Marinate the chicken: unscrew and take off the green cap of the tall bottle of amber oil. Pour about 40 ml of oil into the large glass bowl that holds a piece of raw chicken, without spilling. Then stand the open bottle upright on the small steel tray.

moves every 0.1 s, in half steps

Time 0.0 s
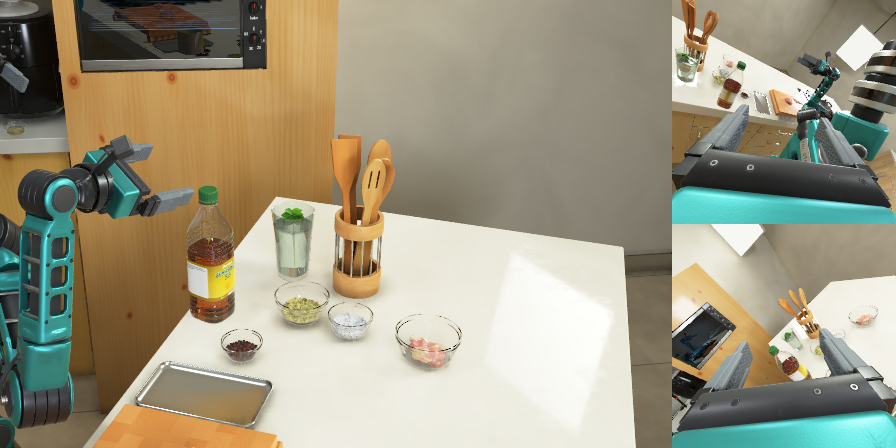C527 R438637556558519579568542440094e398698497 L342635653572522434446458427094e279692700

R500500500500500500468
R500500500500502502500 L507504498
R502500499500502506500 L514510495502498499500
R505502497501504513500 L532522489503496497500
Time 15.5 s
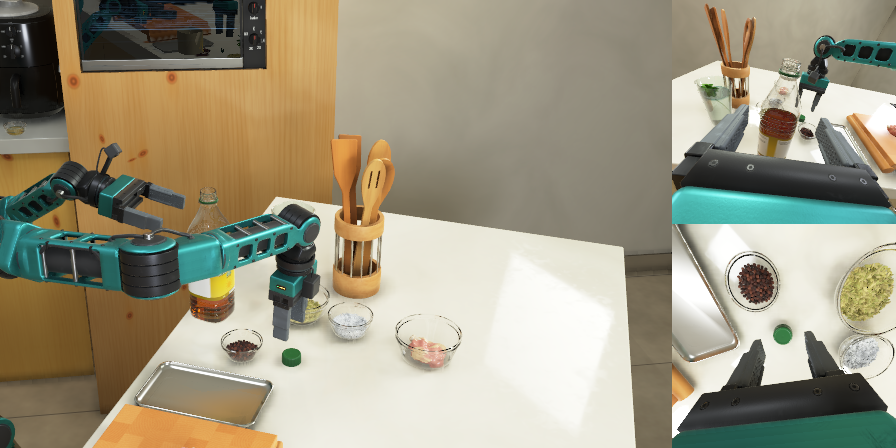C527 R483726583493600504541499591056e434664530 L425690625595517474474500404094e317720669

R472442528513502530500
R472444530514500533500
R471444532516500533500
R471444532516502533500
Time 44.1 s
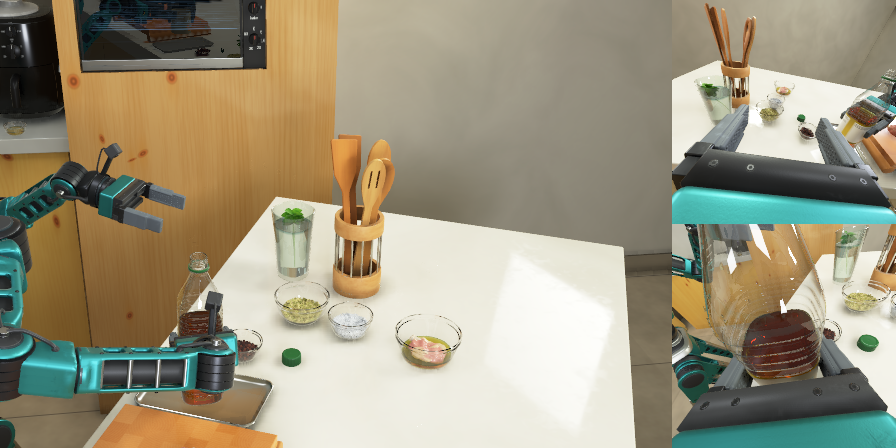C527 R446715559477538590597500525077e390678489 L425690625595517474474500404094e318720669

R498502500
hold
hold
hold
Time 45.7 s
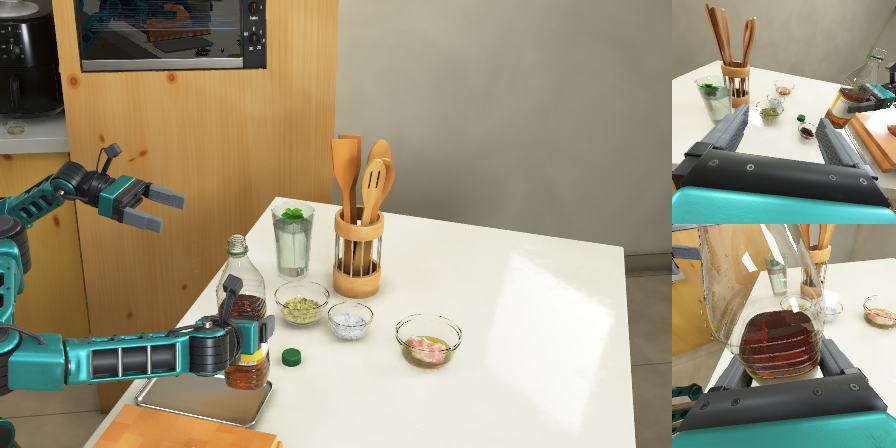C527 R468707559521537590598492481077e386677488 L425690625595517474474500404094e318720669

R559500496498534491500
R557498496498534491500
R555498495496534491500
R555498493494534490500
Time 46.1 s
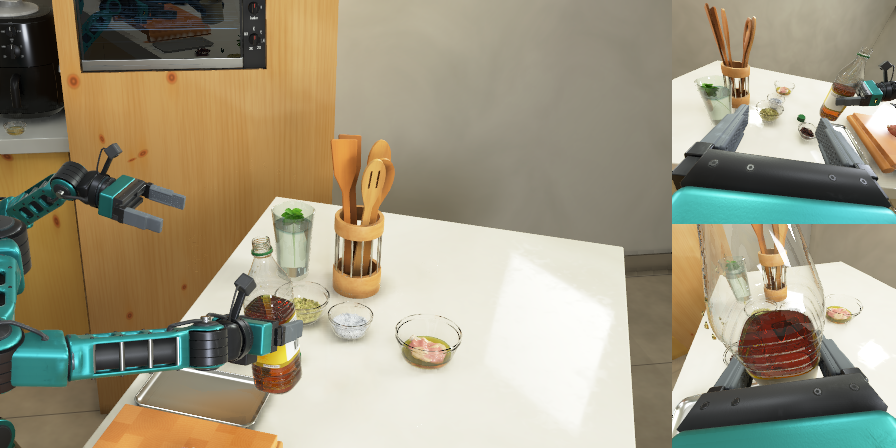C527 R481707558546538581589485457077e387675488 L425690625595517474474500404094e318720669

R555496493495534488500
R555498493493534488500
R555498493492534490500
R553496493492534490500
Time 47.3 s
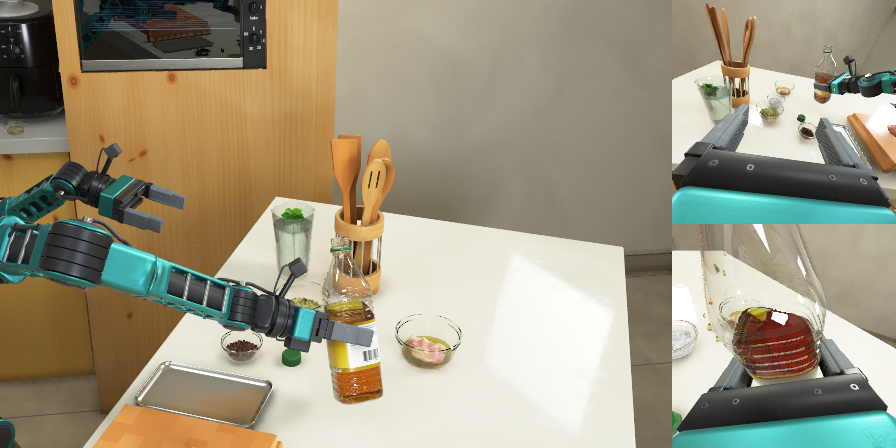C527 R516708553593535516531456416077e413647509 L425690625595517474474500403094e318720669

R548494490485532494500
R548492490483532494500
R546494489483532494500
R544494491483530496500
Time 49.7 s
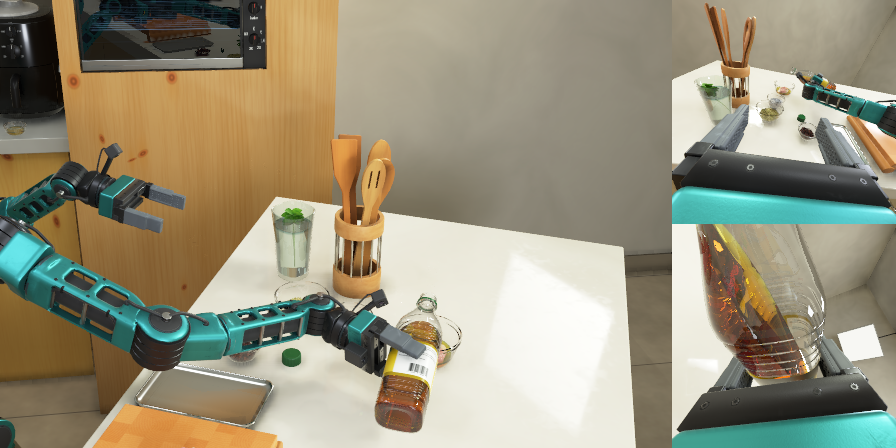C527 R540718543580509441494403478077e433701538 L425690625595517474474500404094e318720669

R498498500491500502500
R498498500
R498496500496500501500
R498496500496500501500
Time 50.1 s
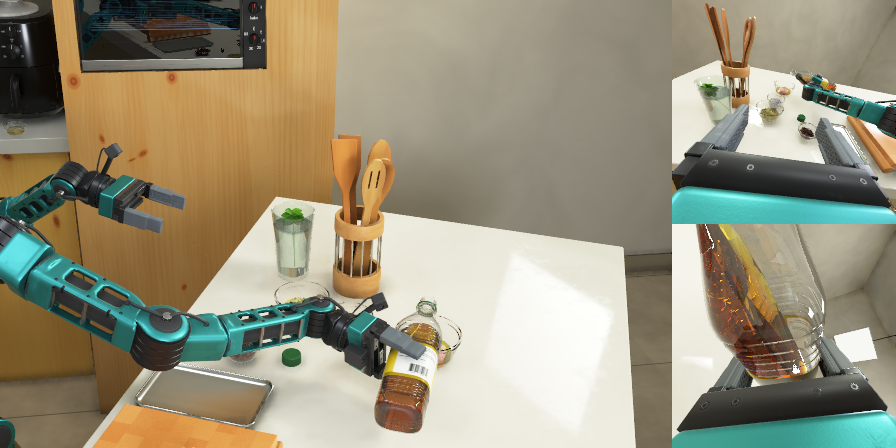C527 R540718543580507440495402482077e433701538 L425690625595517474474500404094e318720669

hold
R498496500498500500500
hold
R500494500498500500500
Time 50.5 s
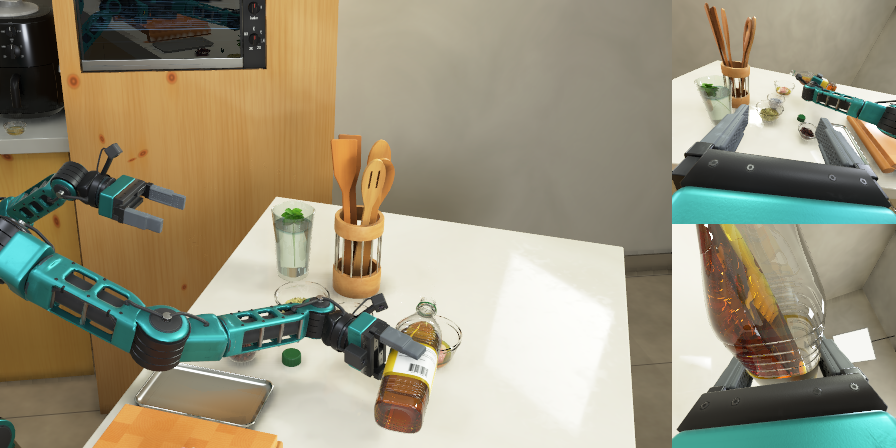C527 R540718542580507440496402483077e433701538 L425690625595517474474500404094e318720669

hold
R498496501498500500500
hold
hold
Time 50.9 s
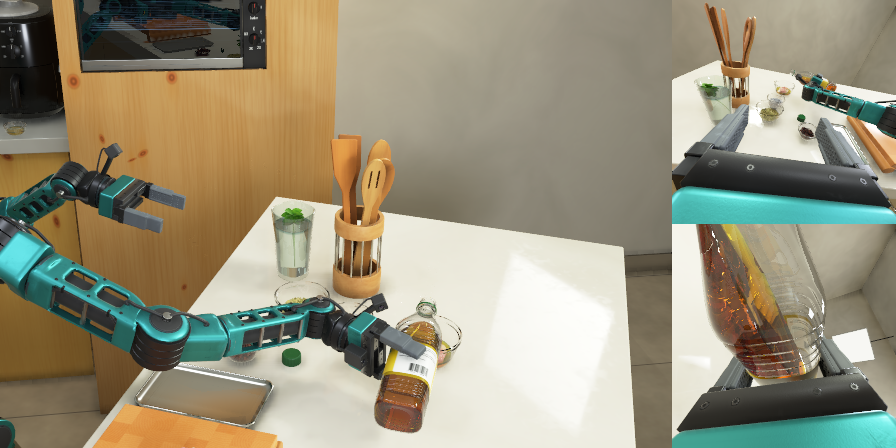C527 R540718543580507440496401484077e433701538 L425690625595517474474500404094e318720669

hold
hold
hold
R498494500
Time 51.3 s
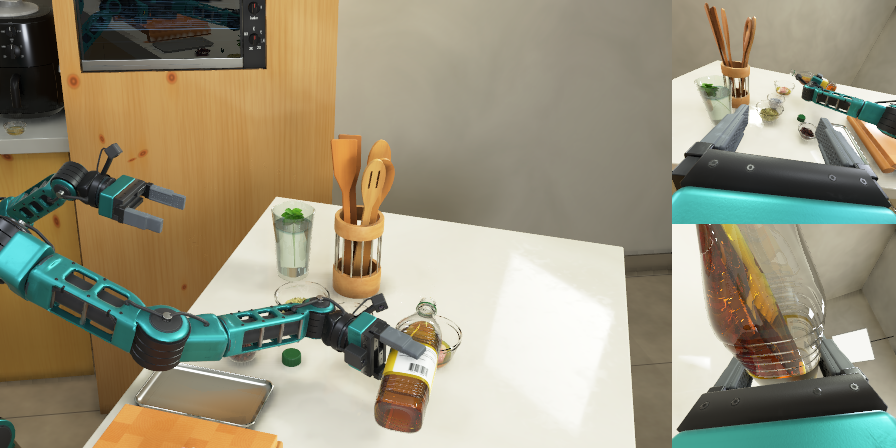C527 R540718543580507440496401484077e433701538 L425690625595517474474500404094e318720669

hold
hold
hold
hold
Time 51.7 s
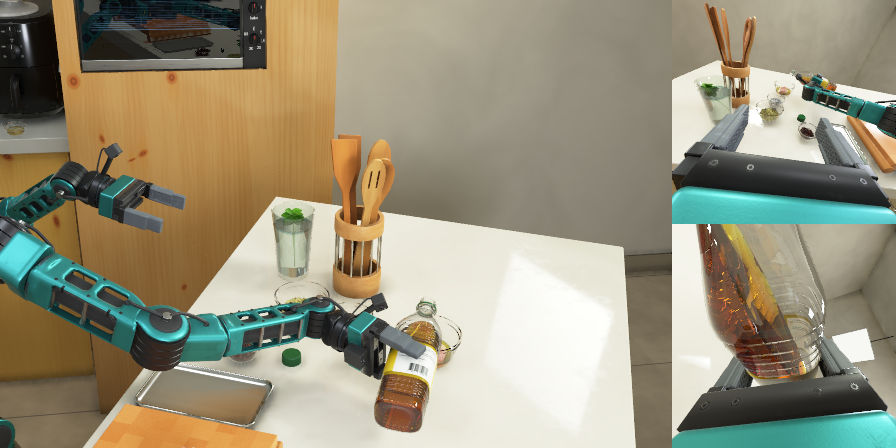C527 R540718542580507440496401483077e433701538 L425690625595517474474500404094e318720669

hold
hold
hold
R498494500496500499500
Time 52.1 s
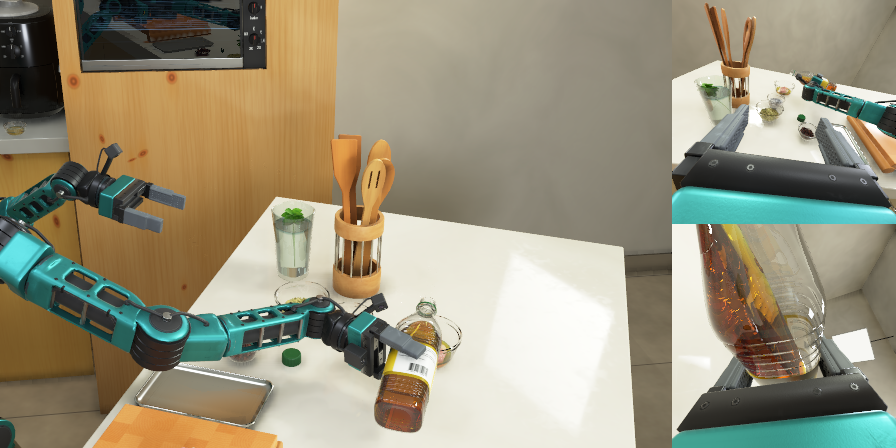C527 R540718542580506440496401484077e433701538 L425690625595517474474500404094e318720669

R498492500494500500500
R498490500491500502500
R498488500491500502500
R498488500491500502500
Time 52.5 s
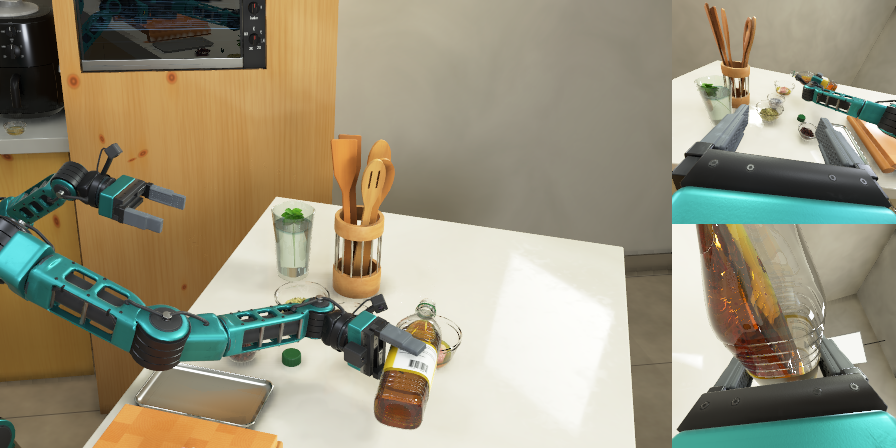C527 R539717542580504440497401489077e433701538 L425690625595517474474500404094e318720669

R500488500491500502500
R500490500
hold
hold
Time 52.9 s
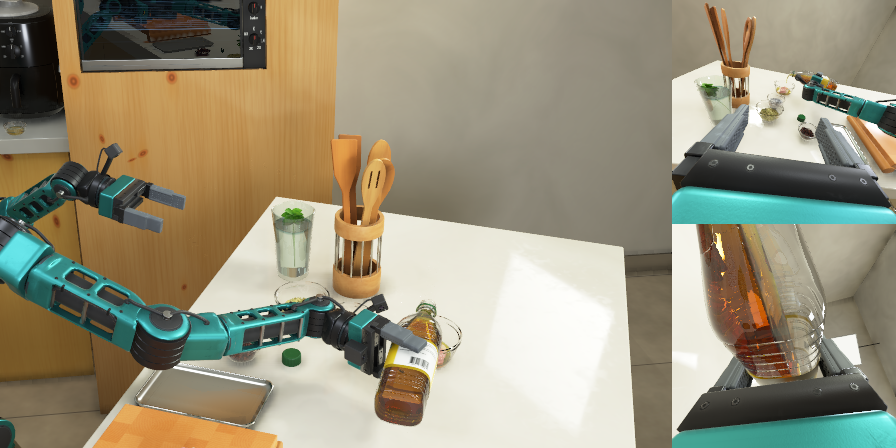C527 R540716542580503440498400492077e434700538 L425690625595517474474500404094e318720669

hold
hold
hold
R498496500500500498500
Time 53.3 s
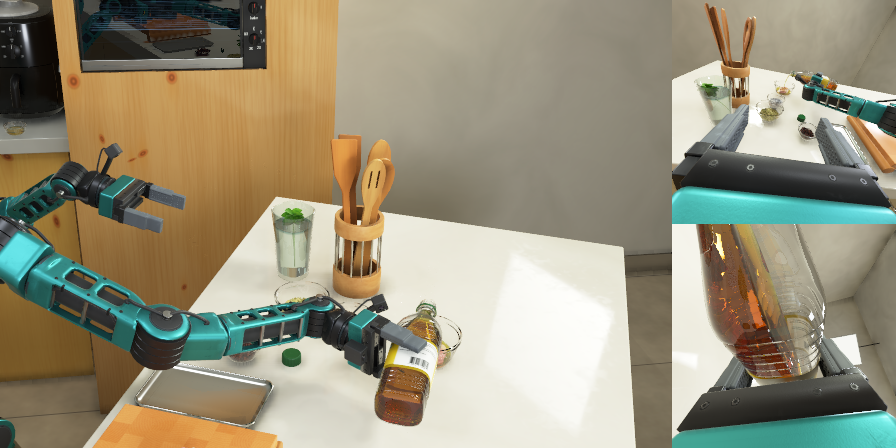C527 R540716542580503440498400492077e433700538 L425690625595517474474500404094e318720669

R498498500
R500500500502500499500
R500500502504500499500
R498500501507500498500
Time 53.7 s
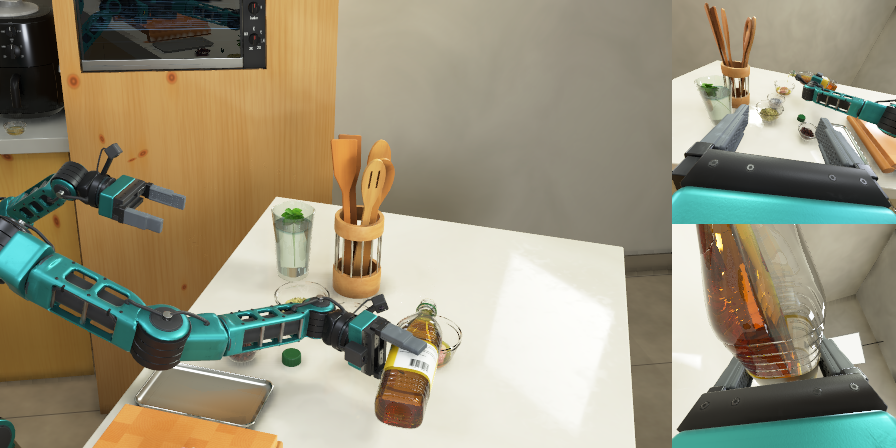C527 R540717542580504440497401489077e433701538 L425690625595517474474500404094e318720669

R498502501507500498500
R500500500507500498500
R500498502509500496500
R499494504512500495500
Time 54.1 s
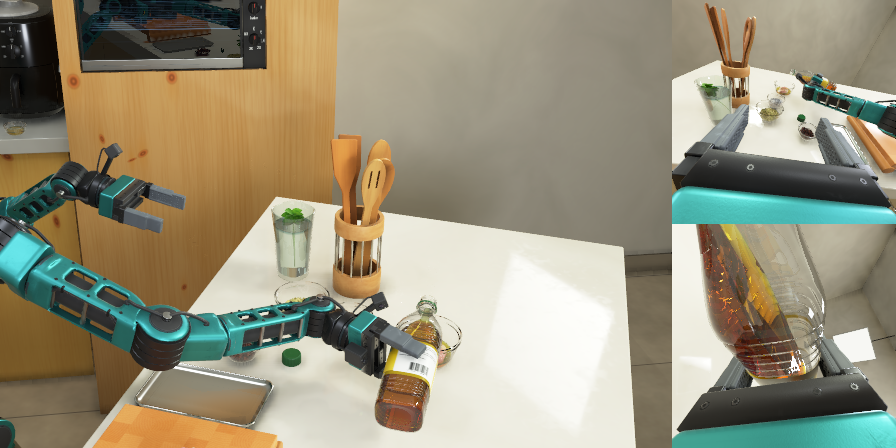C527 R540718543580507440495402481077e433701538 L425690625595517474474500404094e318720669

R499490504514500495500
R499488504516500496500
R499486504516500496500
R500482506516500496500
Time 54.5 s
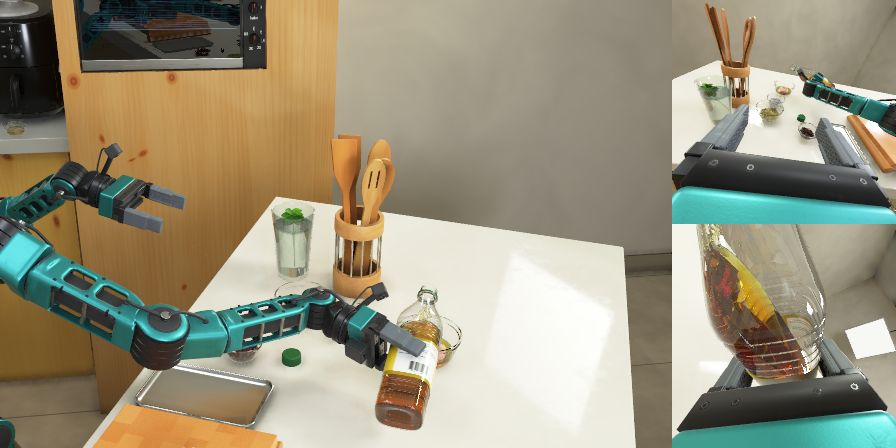C527 R540716544580512442492405469077e433700537 L425690625595517474474500404094e318720669

R500480506518500494500
R500480508520500493500
R499480510522500493500
R501480511525500492500
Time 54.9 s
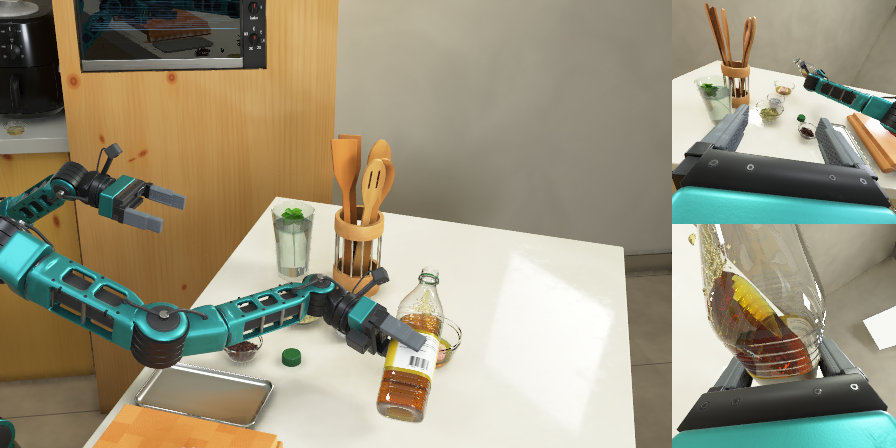C527 R540713545581518444488412455077e434699537 L425690625595517474474500404094e318720669

R502480509523500491500
R501486504514500495500
hold
hold
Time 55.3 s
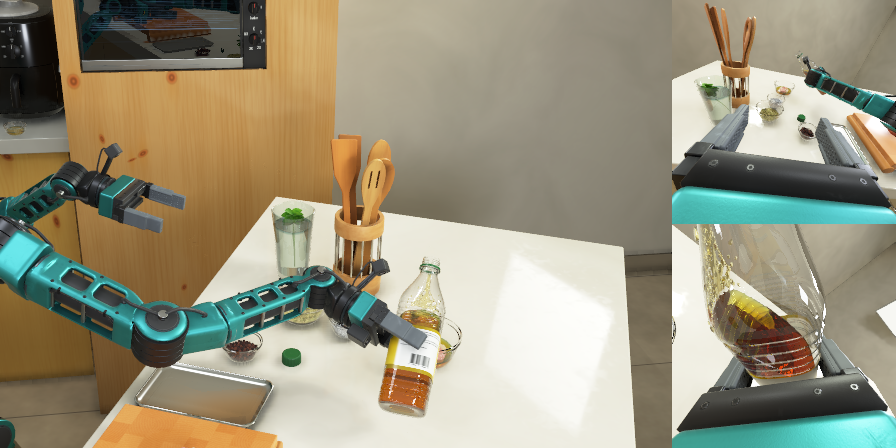C527 R541711546581522446485418444077e434698536 L425690625595517474474500404094e318720669

hold
hold
R497488503511498497500
R494484507524496494500
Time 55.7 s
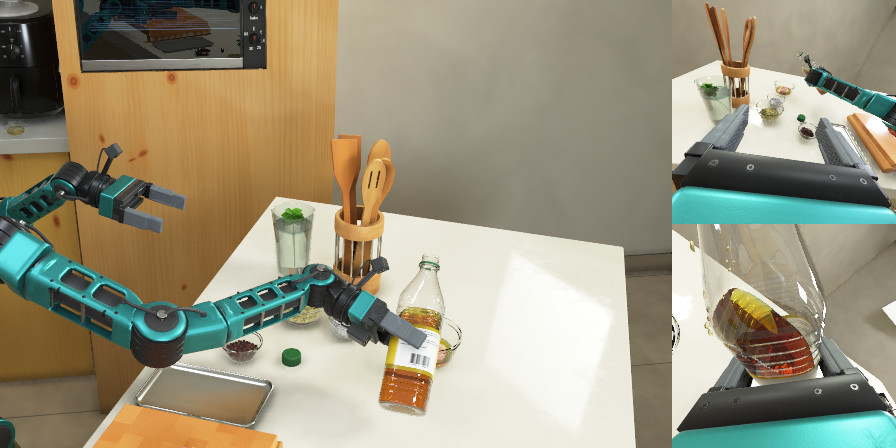C527 R541710547582524448484422439077e434697536 L425690625595517474474500404094e318720669

R486482505526490494500
R478486505522486495500
R474488504516482496500
R475490510511478497500
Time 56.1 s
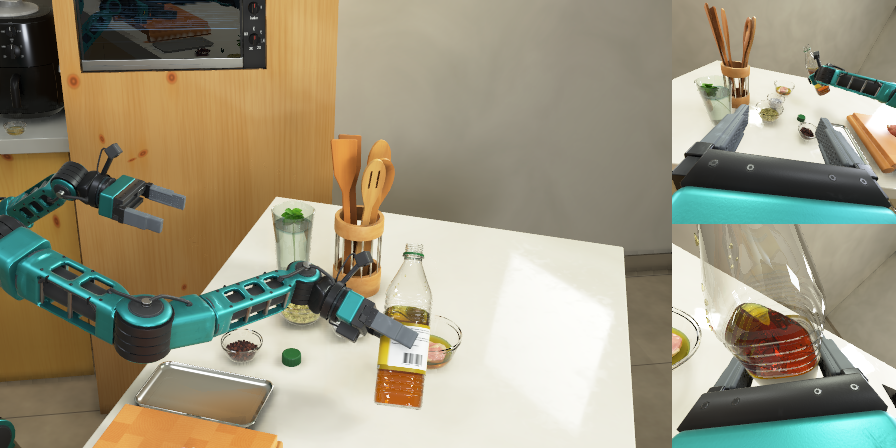C527 R536708548589528463490434425077e431687524 L425690625595517474474500404094e318720669

R471492515509478498500e494336484
R463494515510476501500
R456494503515474500500
R453492498514472502500
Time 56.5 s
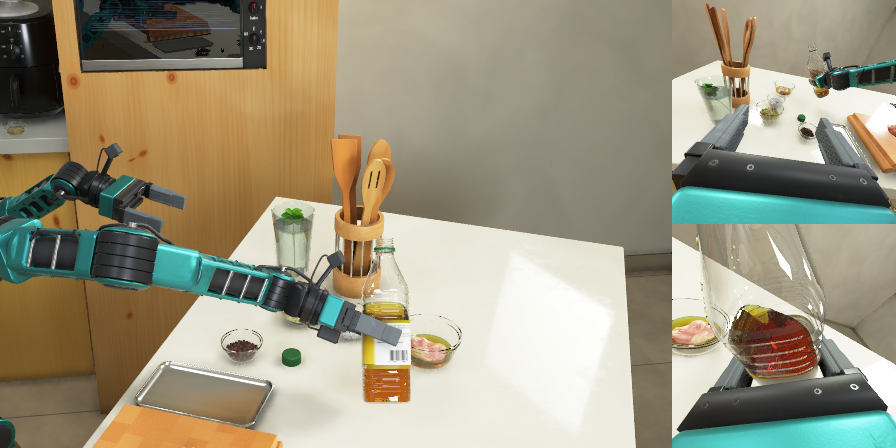C527 R528708551594531485506443418077e427655521 L425690625595517474474500404094e318720669

R454494501514472502500
R455492505514472502500
R455492507514470502500
R455492507514468503500
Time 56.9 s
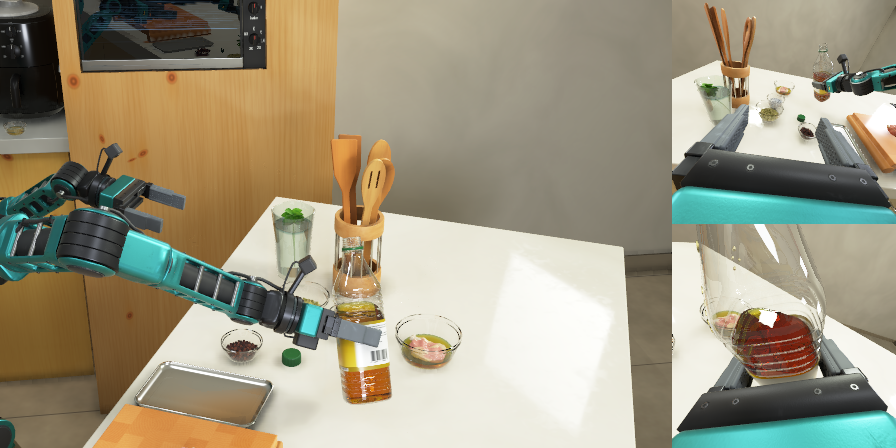C527 R518708552593534511527453416077e418645515 L425690625595517474474500404094e318720669

R452492508512468503500
R452492508512470503500
R452492508511470505500
R454492509511470505500
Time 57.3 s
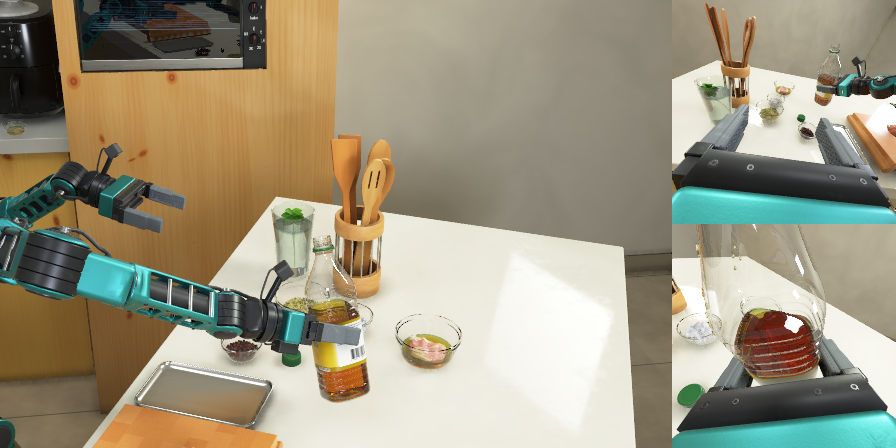C527 R507708554586536536549463421077e407648504 L425690625595517474474500404094e318720669

R454492509511470505500
R455492507509472506500
R455492507507472506500
R452492508509470506500
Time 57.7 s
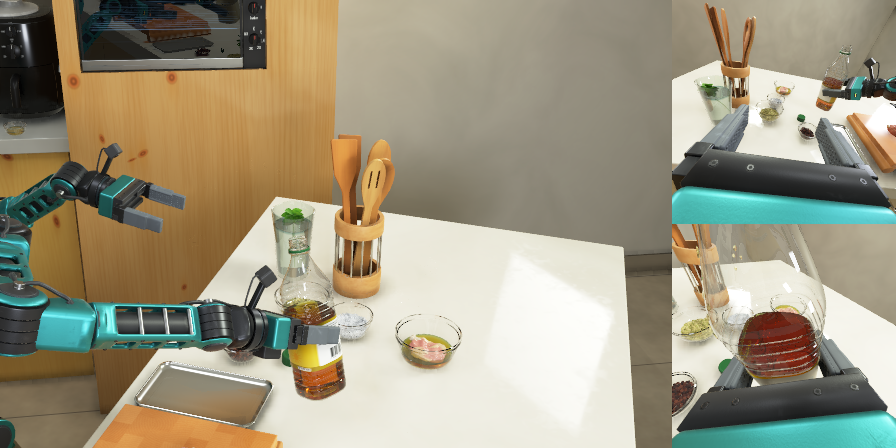C527 R498708555575538554565471430076e395663492 L425690625595517474474500404094e318720669

R450492510509468506500
R450490510509466506500
R448490509507466506500
R447490507507466506500
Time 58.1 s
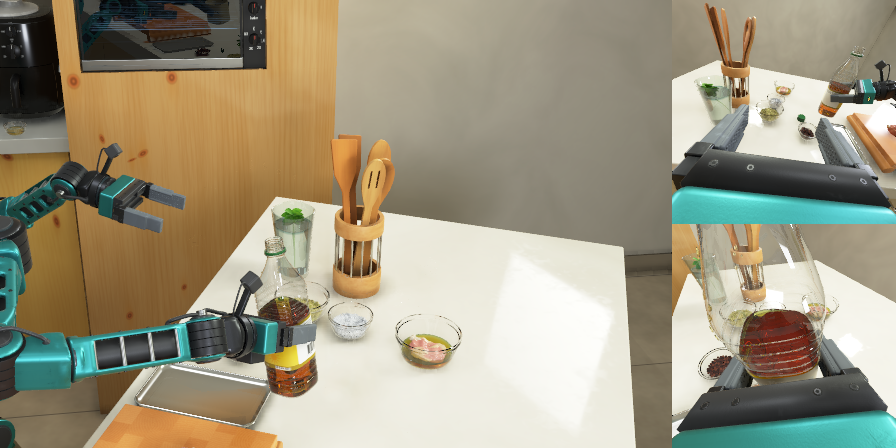C527 R484708557554539575584482449077e387678488 L425690625595517474474500404094e318720669

R447488507507466506500e488538499
R447488507506466508500e494528500
R447488507504466507500e500518502
R445488507505466505500e500506500
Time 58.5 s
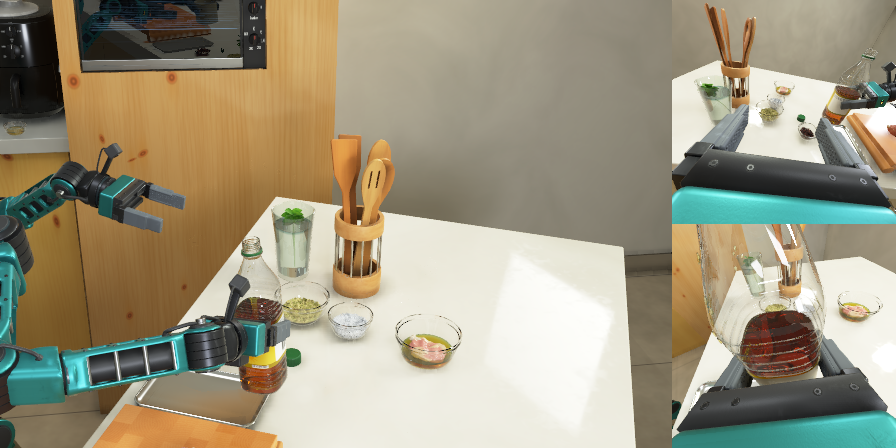C527 R472707558530539587595490472077e385684488 L425690625595517474474500404094e318720669

R445486507505466505500e502502500
R445488505502466507500e504500501
R443486504503466505500e506496501
R443488504503464505500e506496501
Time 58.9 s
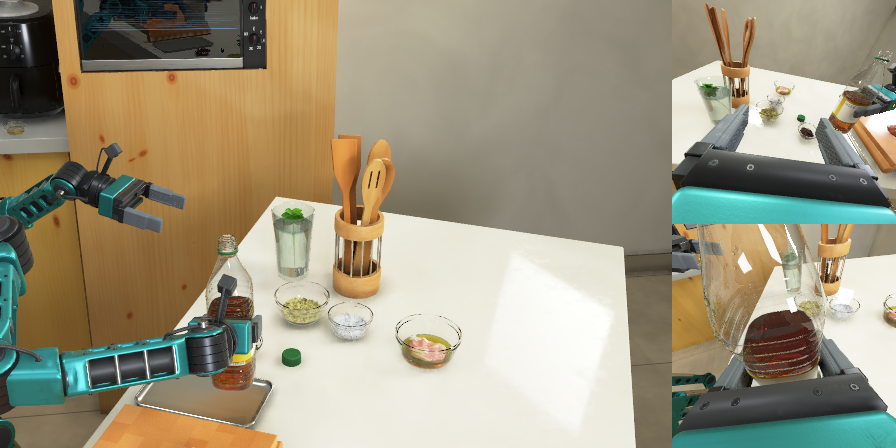C527 R459707559504539592600496497077e385684488 L425690625595517474474500404094e318720669

R444490502501464504500
R448490503501466504500
R452488502501470502500
R465490501502478500500
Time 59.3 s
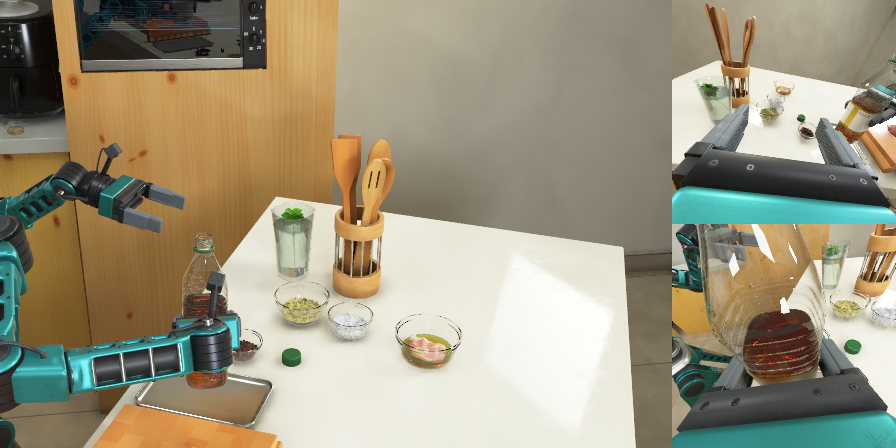C527 R448706559483539591598500519077e387683489 L425690625595517474474500404094e318720669

R477492502502486500500
R487494501502492500500
hold
hold
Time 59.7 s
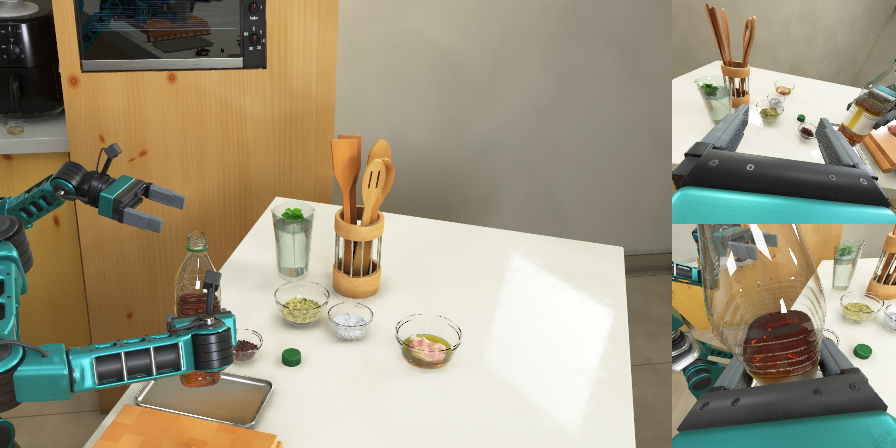C527 R445706559477538589597500525077e387683489 L425690625595517474474500404094e318720669

hold
hold
hold
R501498502
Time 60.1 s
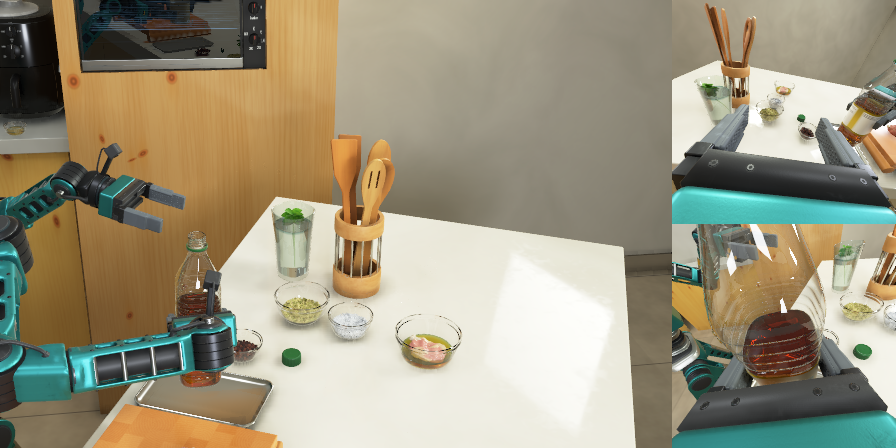C527 R445706559477538590597500525077e388683489 L425690625595517474474500404094e318720669

hold
hold
hold
R498500500
